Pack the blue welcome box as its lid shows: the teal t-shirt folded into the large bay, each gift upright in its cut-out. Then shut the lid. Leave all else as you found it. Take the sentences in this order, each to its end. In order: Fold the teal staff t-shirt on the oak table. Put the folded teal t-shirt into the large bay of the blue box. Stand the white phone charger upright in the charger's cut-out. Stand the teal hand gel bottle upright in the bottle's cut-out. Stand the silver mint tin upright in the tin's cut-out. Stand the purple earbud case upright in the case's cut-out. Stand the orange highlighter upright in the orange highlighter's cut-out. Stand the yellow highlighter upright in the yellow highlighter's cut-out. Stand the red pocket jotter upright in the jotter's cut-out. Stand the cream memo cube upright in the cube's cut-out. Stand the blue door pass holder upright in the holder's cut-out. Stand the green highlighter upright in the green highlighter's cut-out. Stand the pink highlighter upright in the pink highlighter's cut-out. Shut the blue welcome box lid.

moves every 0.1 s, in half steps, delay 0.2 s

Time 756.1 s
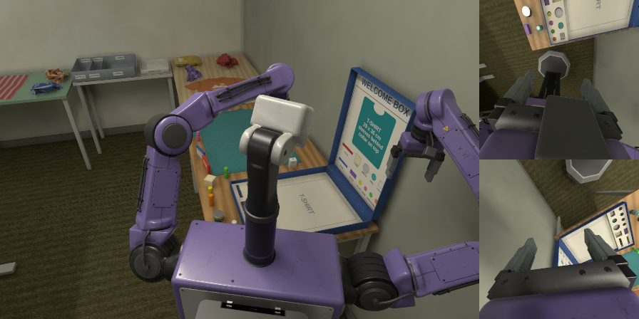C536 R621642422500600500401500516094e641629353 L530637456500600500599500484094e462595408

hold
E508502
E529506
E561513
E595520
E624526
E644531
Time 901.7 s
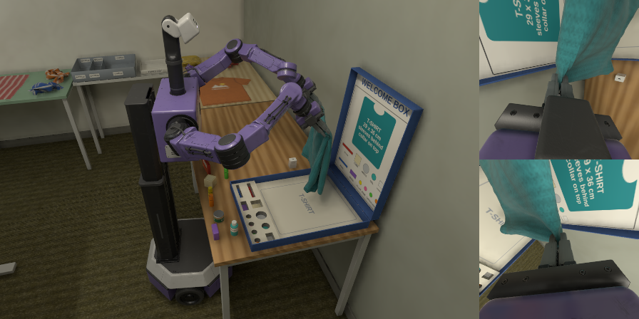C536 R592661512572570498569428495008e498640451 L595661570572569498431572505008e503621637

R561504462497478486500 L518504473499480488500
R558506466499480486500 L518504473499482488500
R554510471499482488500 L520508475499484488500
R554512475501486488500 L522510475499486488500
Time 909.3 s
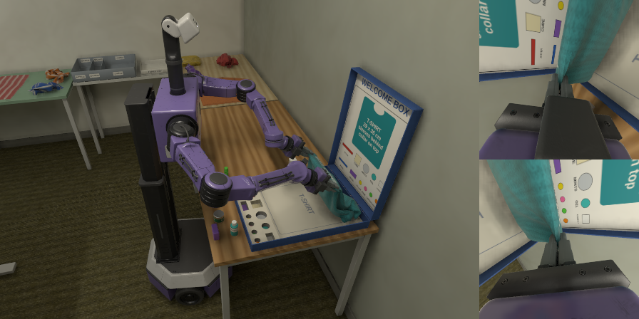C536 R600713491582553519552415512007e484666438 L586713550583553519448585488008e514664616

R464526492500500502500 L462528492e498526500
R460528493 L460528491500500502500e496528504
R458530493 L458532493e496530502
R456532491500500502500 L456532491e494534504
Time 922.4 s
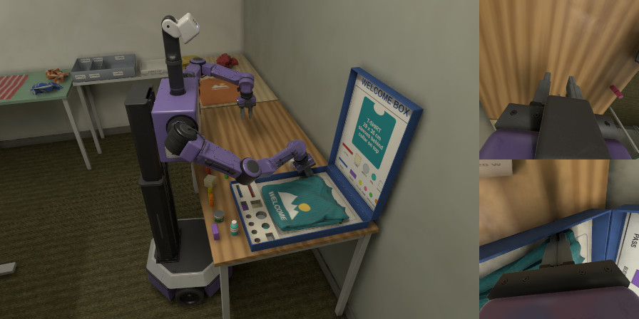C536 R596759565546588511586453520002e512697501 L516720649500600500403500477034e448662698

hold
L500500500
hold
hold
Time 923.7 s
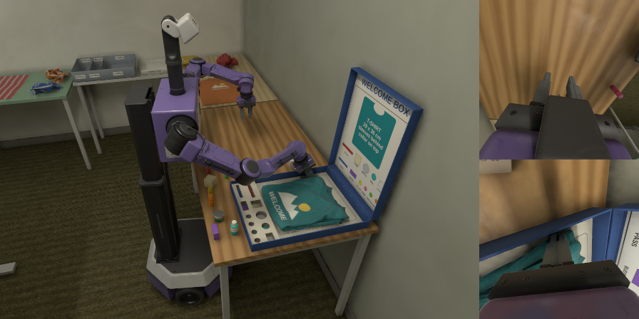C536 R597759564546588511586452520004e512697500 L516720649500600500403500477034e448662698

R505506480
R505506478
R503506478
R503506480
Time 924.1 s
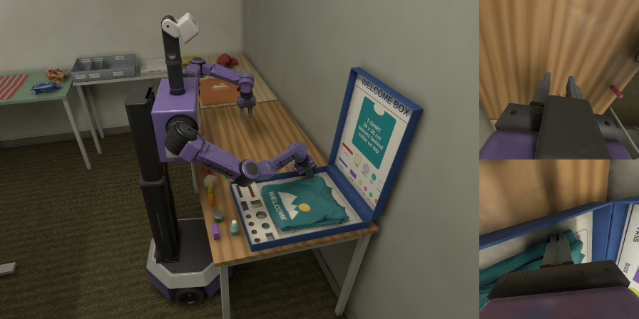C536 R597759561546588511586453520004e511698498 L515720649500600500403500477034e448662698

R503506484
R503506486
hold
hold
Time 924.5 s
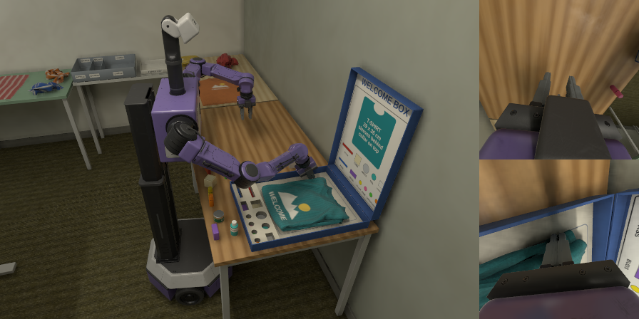C536 R598759558546588511586453520004e511698496 L515720649500600500403500477034e448662698

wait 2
R502500500
R500490502
R497476508
R493460514
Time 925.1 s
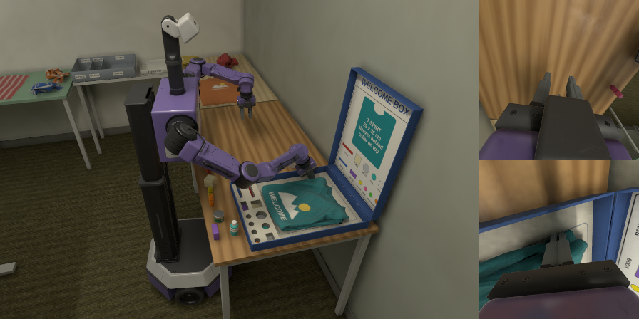C536 R598759558546588511586453520004e511698496 L516720649500600500403500477034e448662698

R483440521
R474426528500500500511
R468414538e514474495
R463414548500500500516e514472503
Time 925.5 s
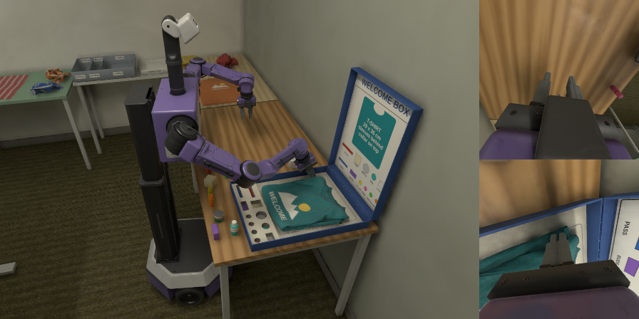C536 R595749561546588511586453520009e513695494 L516720649500600500403500477034e448662698

R458414555e517470513
R458424555e517470517
R469448540
hold
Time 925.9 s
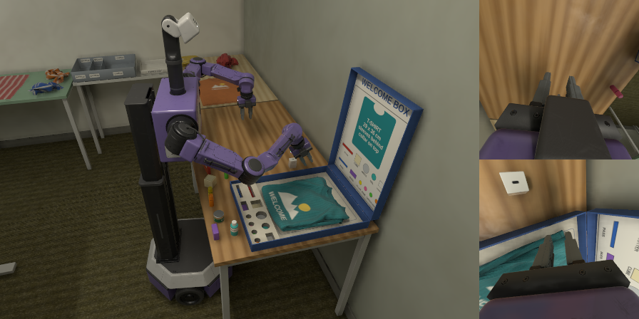C536 R589736569546588511586452520025e514691494 L516720649500600500403500477034e448662698

hold
hold
hold
hold
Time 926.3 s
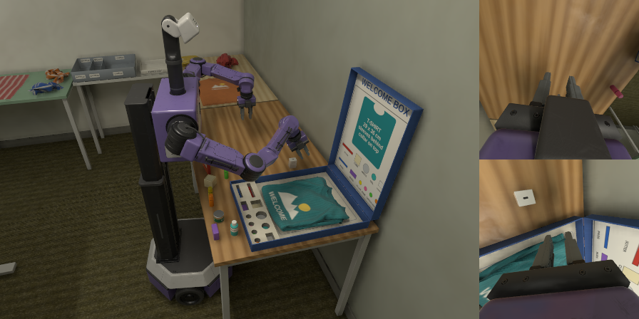C536 R586731573546588511586453520025e516688496 L516720649500600500403500477034e448662698

R500500502502506502500
R498502504504510502500
R498504506504514502500
R496506506506516502503
R496506508506520504500
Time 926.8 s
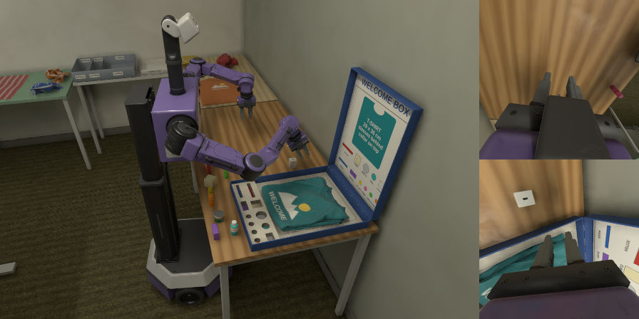C536 R586731573546588510587453516025e516689497 L516720649500600500403500477034e448662698

R493506510508522504500
R493508510510526505500
R493508510510528505500
R493510512512530507500
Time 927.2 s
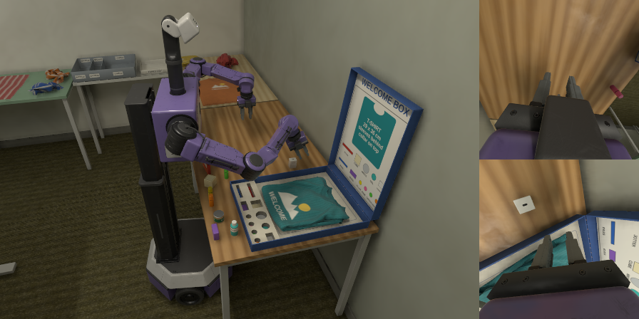C536 R586732575545589508589455504028e516689500 L516720649500600500403500477034e448662698

R493510514512530507503
R493510512512532507500
R491510513512532507500
R491510513512534507500e494512526
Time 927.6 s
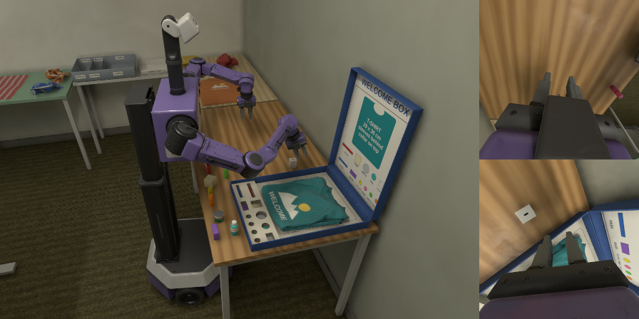C536 R584734577543590507590459484031e515690503 L516720649500600500403500477034e448662698

R491510515512534507503e492512526
R491510513512536507500e492512528
R491510515512536507500
R489512515514538507500
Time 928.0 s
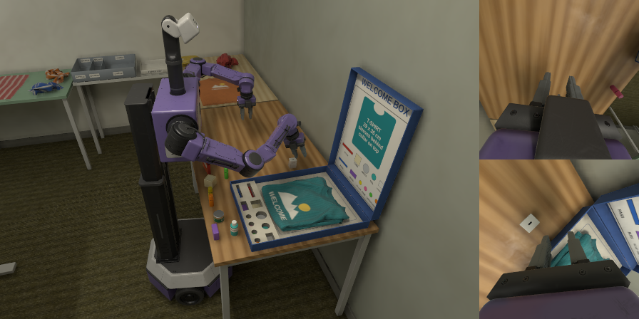C536 R583736579540592504586465462034e514692508 L516720649500600500403500477034e448662698

R491512517514538507503
R489512515514538507500
R491512515514538507500
R491512515514538507500
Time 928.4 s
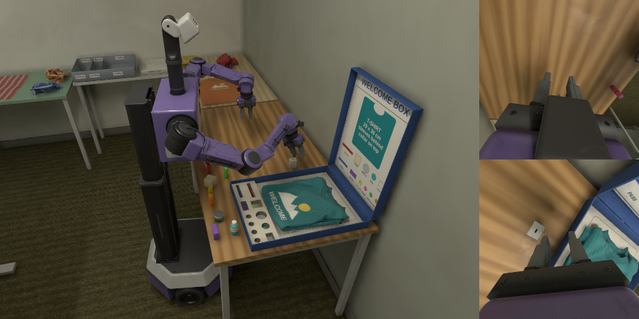C536 R581738582537593503576472441037e513693512 L516720649500600500403500477034e448662698

R491510515514538507503
R491510515514536507500
R491510515512536507500
R491512515512534507500
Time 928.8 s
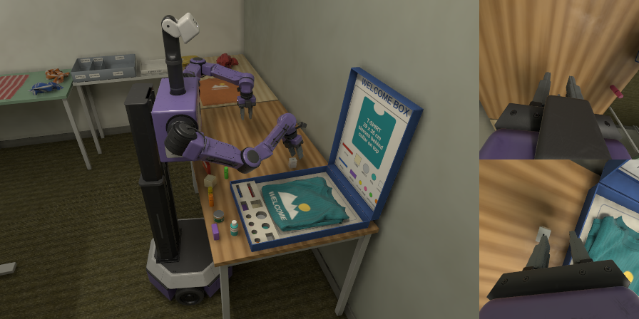C536 R580740585533594503560481423040e512694516 L516720649500600500403500477034e448662698

R491510515512534507500
R491510513512532507500
R491508513512532507503
R491510513512530507500
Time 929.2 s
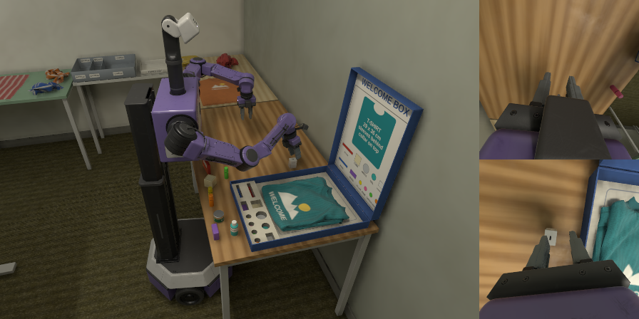C536 R578742588529596503543490410040e511695520 L516720649500600500403500477034e448662698

R493512512510528505500
R495520510508524504500
R498528508506520502500
R500536506504512502500
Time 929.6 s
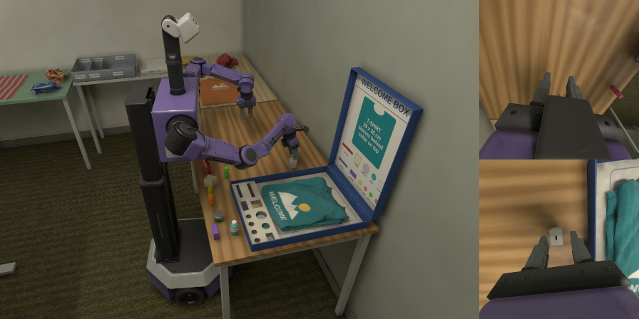C536 R577744590526596504526497403043e509695523 L516720649500600500403500477034e448662698

R500542504
R502542502
R502538500e498502504
R502524500
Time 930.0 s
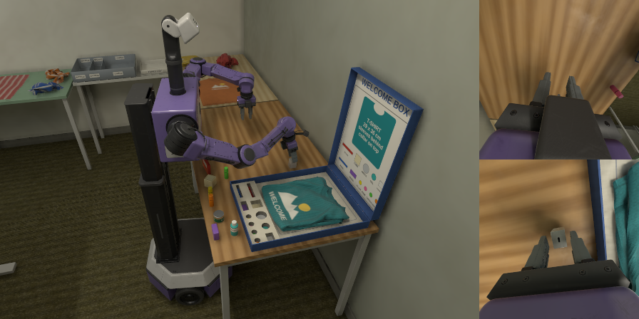C536 R576751591525597504519499402043e507697525 L516720649500600500403500477034e448662698

hold
R500502500
hold
hold
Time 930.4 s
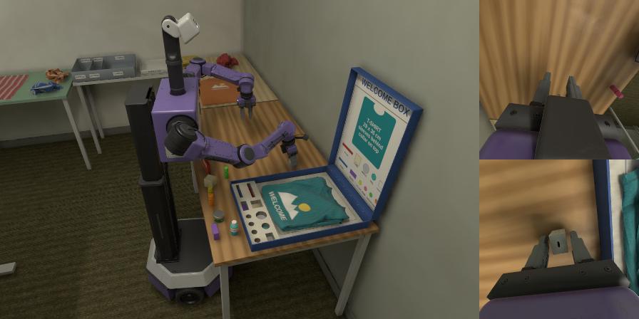C536 R577755591525597504519499402043e508697526 L516720649500600500403500477034e448662698

R500500500502500500497
hold
R500500500500500500497
hold
R500500500500500500497
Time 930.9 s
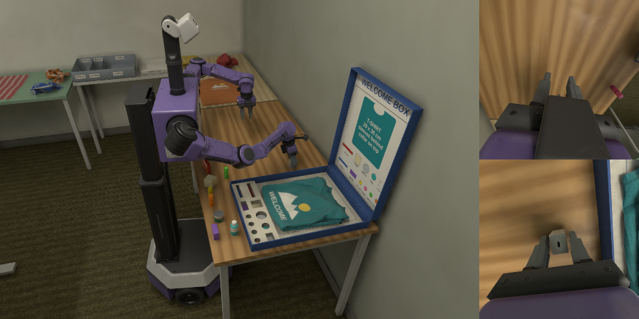C536 R577755591525597505519500402037e507697525 L516720649500600500403500477034e448662698

hold
R500500498500500500497
hold
R500498500500500500497
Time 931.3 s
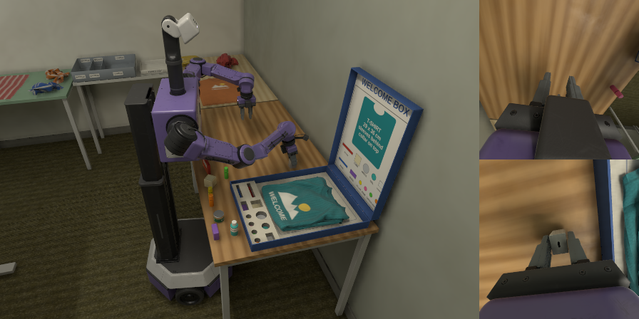C536 R577755591525597505519500402031e507697525 L516720649500600500403500477034e448662698

R500498500
R500500500500500500497
hold
R500500500500500500497
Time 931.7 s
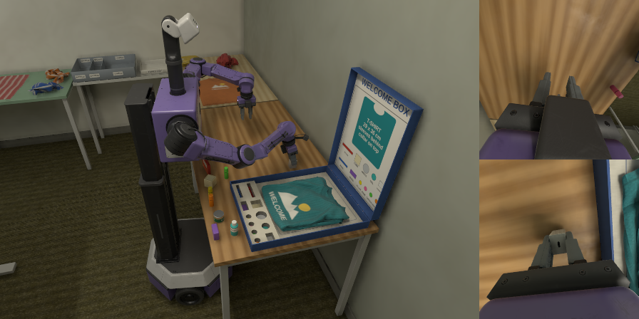C536 R577755591525597505519500402027e508697525 L516720649500600500403500477034e448662698

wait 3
R500486500500500500497
R500472500
R500456500
R500448498
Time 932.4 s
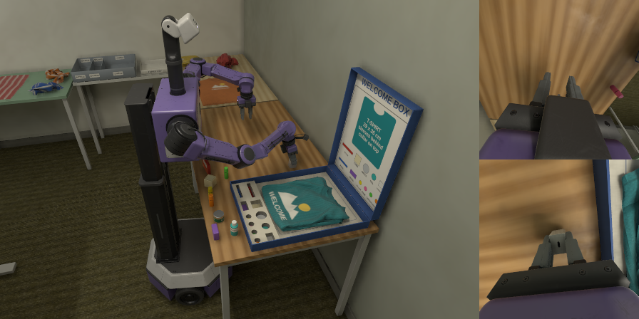C536 R577753591525597505519500402027e508696525 L516720649500600500403500477034e448662698

R498442496
R496438494
R493444484500506500500
R490452469500510500500
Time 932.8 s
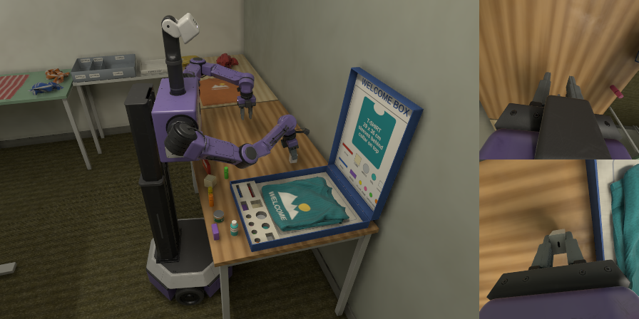C536 R577743591526597505519500402027e511694522 L516720649500600500403500477034e448662698

R485468451500520500500
R480480435500526500500
R475492418500532502500e497524428
R472496408500534502500
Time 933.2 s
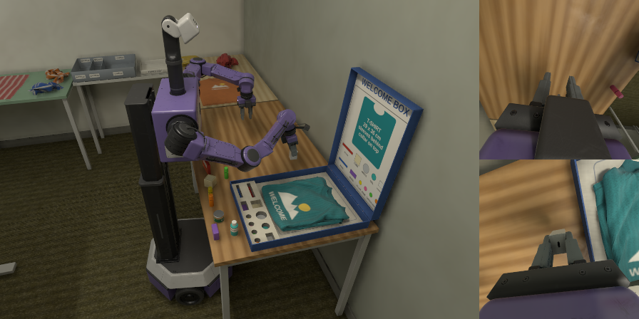C536 R575736585526596503511500401027e513693516 L516720649500600500403500477034e448662698

R468498402500536502500
R468498400498538500500
R466500398498540500500
R466500396498540502500
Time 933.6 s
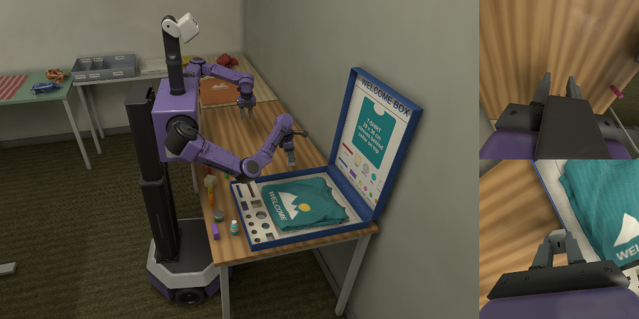C536 R569735567526596497488500401027e511698498 L516720649500600500403500477034e448662698

R465500392500540502500
R465498390500542502500e469510416
R463500387500542500500
R463500387498544502500
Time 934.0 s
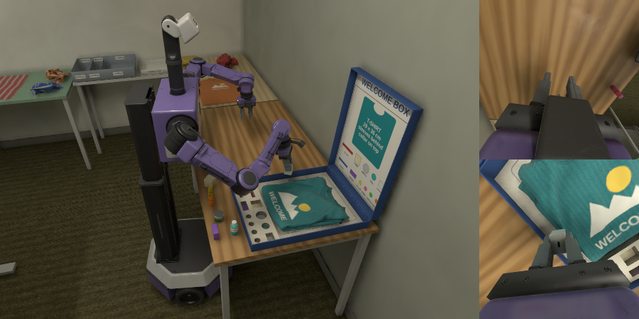C536 R563735548525597491464501407027e507699483 L516720649500600500403500477034e448662698

R463500387498544502500
R463498389498542502500
R463498389500542500500e455478417
R463498389500542500500e455466415
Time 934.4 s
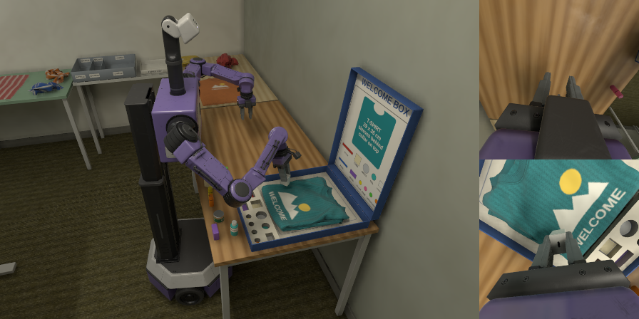C536 R556735528521597485441500419027e500699468 L516720649500600500403500477034e448662698

R463498391500542500500e453456417
R465500394498540502500e453452421
R465498396498540502500e453444425
R466498398500538502500e450442431
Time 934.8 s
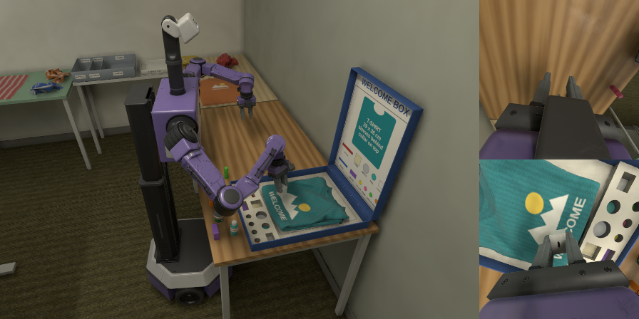C536 R550734509517597480423501437027e491693453 L516720649500600500403500477034e448662698

R466496400500538500500e446438436
R466498404500536500500e445438444
R468500410500536500500e447440453
R469502416500532502500e450446461
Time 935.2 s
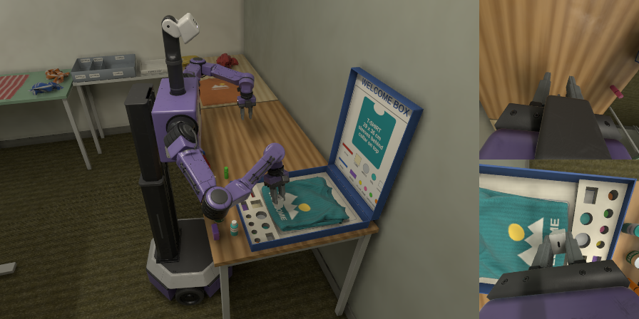C536 R544734491512597477410500456027e482682441 L516720649500600500403500477034e448662698

R473504422500530502500e454448467
R474512428500526502500
R478522436500518500500
R479532445
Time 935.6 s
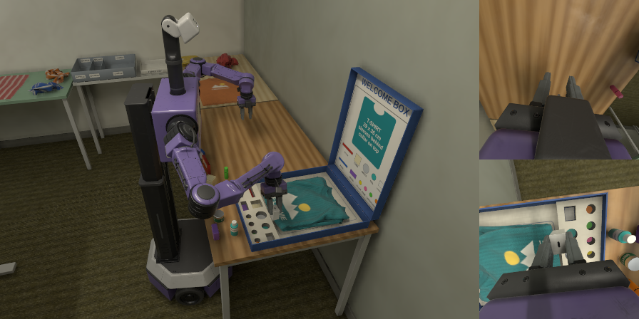C536 R539735477507597475403500474027e473673435 L516720649500600500403500477034e448662698

R483538457
R486540467
R491538477
R495532482
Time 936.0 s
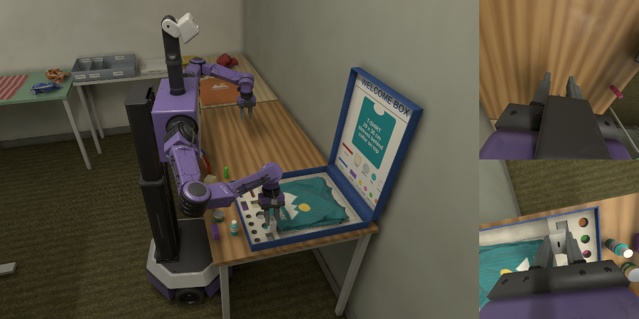C536 R536740469506597475402500478027e468669433 L516720649500600500403500477034e448662698

R497522490
hold
hold
hold
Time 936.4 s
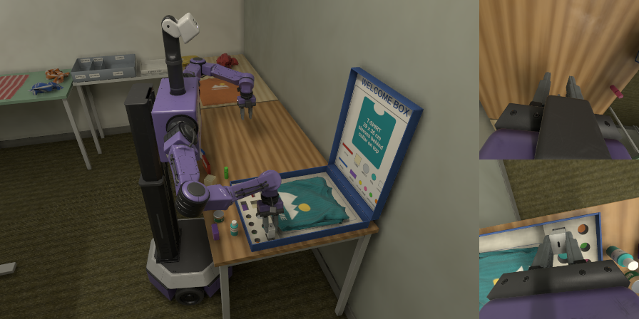C536 R535746466506597475403500478027e467669432 L516720649500600500403500477034e448662698

R500502502
R502506502
R500512500
R500516500
R500518500
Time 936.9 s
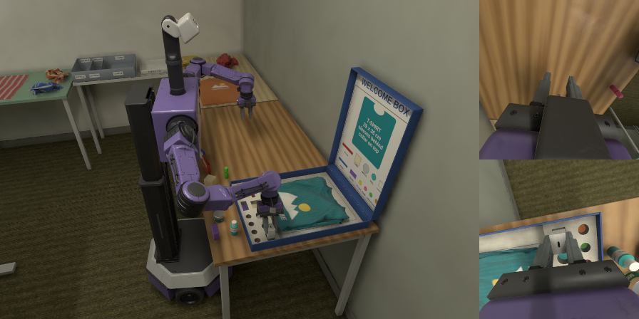C536 R535747466506597475403500478027e467669432 L516720649500600500403500477034e448662698

R500520500
R500522500
R500522500
R500518500
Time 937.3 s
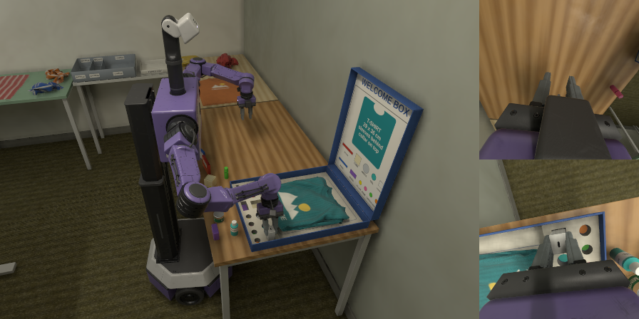C536 R535750466506597475402500478027e467671433 L516720649500600500403500477034e448662698

R500514500
R500508500
hold
hold
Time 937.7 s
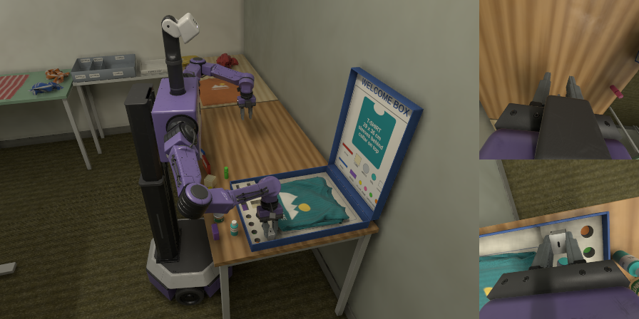C536 R535753466506597475403500478027e468672433 L516720649500600500403500477034e448662698

hold
R500500500500500500512
hold
hold
hold
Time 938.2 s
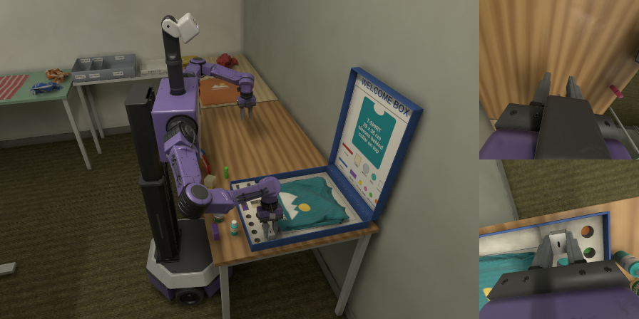C536 R535754466506597475403500478039e468672433 L516720649500600500403500477034e448662698

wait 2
R500486500
R500472500500500500503
R500454500
R498448500
R500448500
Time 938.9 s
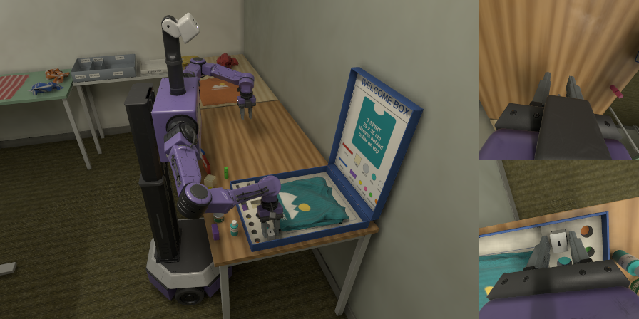C536 R535751466506597475402500478042e467670433 L516720649500600500403500477034e448662698

R500456500
R500472500
hold
hold
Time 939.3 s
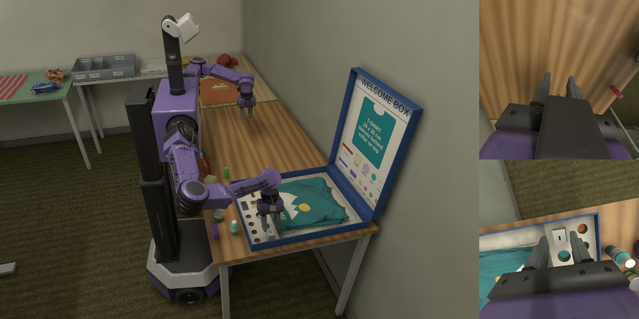C536 R535742466506597475403500478042e466667432 L516720649500600500403500477034e448662698

hold
hold
R500490500e500496500 L500490500e498490500
R500474500e500480500 L500476500e498476500
R500456500e500464500 L500456500e498462500
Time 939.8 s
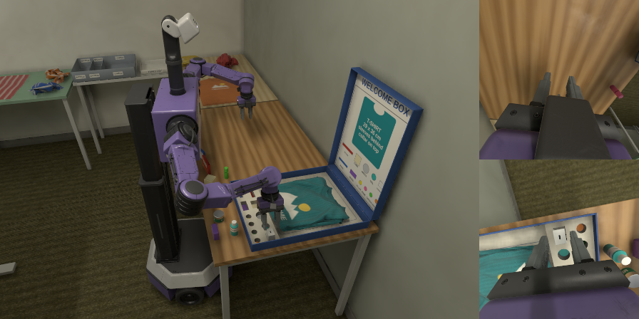C536 R535741466506597475403500478042e466667432 L516719649500600500403500477034e448662698

R500444500e500454500 L498446500e500456500
R500448500e500454500 L498446500e500456500
R500454500e500458500 L500454500e500458500
R500462500e500460500 L500460500e500458500
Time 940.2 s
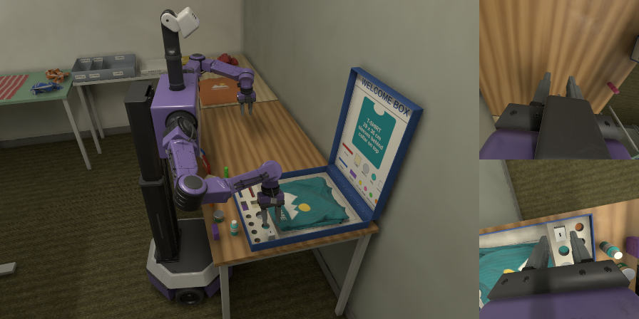C536 R535732466506597475403500478042e466660432 L516711649500600500403500477034e448655698

R500460500e500460500 L502460500e500458500
R500460500e502458500 L500460500e500458500
R500460500e502458500 L500460500e500460500
R500470500e502464502 L500470500e500462500
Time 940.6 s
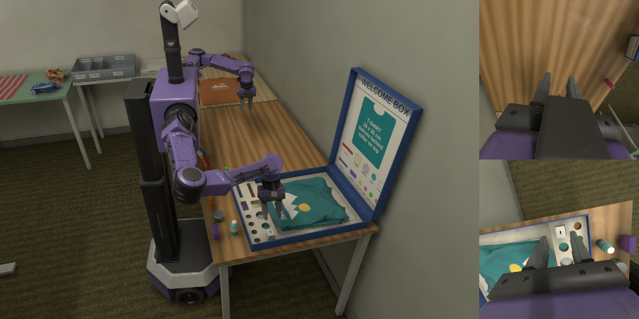C536 R535725466506597475403500478042e466652432 L516703649500600500403500477034e448647698

Re502478502 Le500472500
hold
hold
L500500500
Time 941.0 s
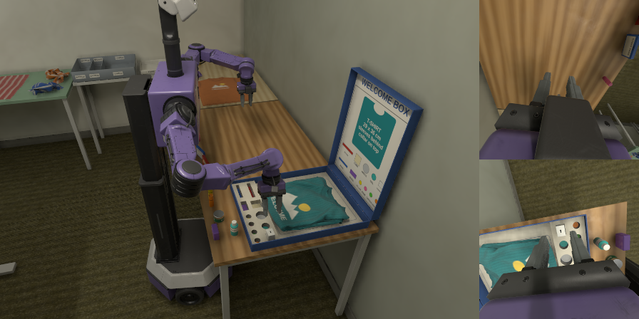C536 R535721466505597475403500478042e466648432 L516700649500600500403500477034e448642698

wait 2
B500500502
B500500507
B499500515
B498500524
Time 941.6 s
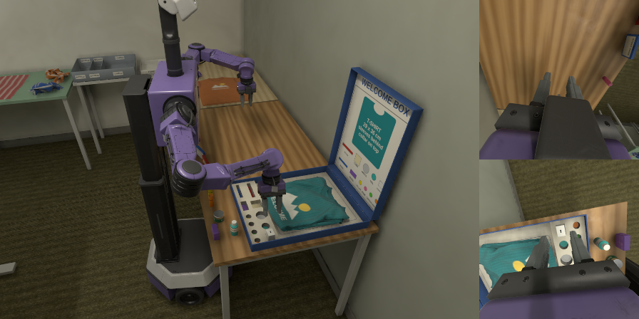C536 R535721466506597475403500477042e467648432 L515700649500600500403500477034e447642698

R500498502 B497500533
L498500502 B497500542
R500500502 L498500502 B497500549
R502500502 B496500556
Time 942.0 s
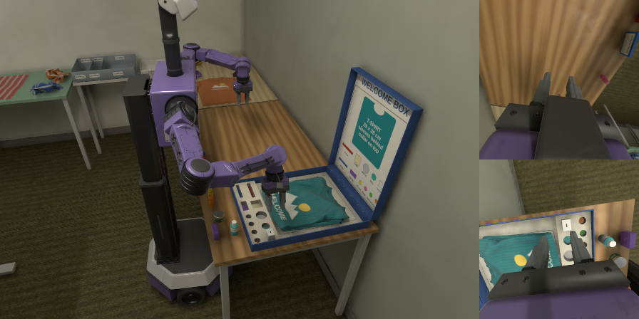C536 R540721473507597475404500472042e473648434 L510700654500600500404500471034e439642699

B496500562
L498498501 B495500569
B495500574
B494500578
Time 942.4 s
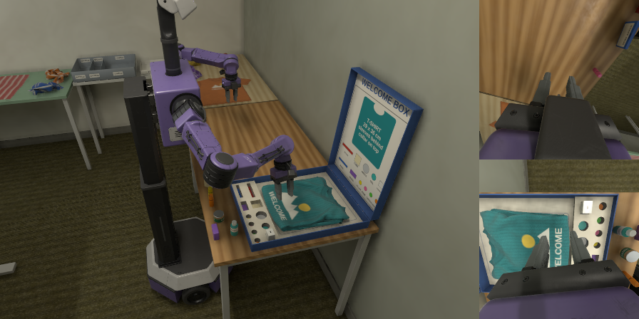C536 R553721495511597477411500455042e497648446 L490700667500600500411500455034e408642698

B495500581
R499500502 B494499584
R499500502500498500500 B494499587
B494499588
